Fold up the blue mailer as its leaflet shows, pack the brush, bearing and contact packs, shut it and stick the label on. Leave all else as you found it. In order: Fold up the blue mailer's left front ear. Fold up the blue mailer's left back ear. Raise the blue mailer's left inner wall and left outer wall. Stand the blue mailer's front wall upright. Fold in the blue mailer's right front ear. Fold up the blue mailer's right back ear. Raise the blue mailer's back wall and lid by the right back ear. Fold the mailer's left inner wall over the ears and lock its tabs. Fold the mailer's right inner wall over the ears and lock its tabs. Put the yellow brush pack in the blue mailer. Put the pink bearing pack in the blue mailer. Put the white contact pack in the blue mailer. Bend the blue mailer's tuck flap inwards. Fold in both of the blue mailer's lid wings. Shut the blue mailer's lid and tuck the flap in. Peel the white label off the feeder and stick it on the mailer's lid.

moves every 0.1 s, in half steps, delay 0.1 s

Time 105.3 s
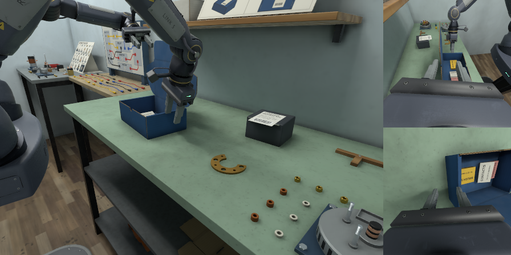C522 R484561420479594528444465575046e459460352 L455509486552539424416504445045e361472487

L540516459
L533520455
L528518459
L517510471
hold
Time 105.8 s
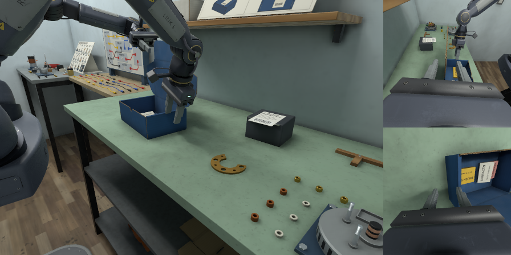C522 R484562420479594528444465575046e459460352 L465513476556537426420500440045e364472485

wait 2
L498500499500500500460
L498500499500500500460
L498500499500500500460
L498498499
hold
L498498499500500500470
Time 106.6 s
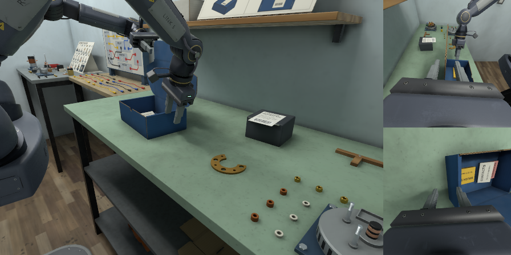C522 R484562420479594528444465575046e459460352 L465513476556537426420500440030e365472485

hold
hold
hold
hold
L493500493517500478500
L488502489535500456500
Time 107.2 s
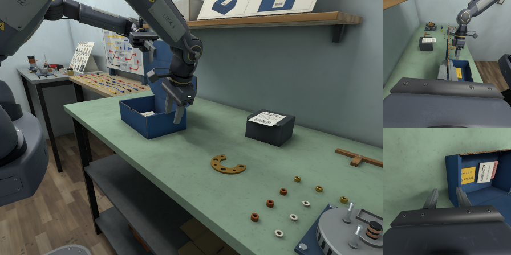C522 R484562420479594528444465575046e459460352 L465513476556537426420500440002e365472485

L485504487540500448500
L486506488540500448500
L488508489542500446500
L488510489542500446500
L490512490542500446500e449532528
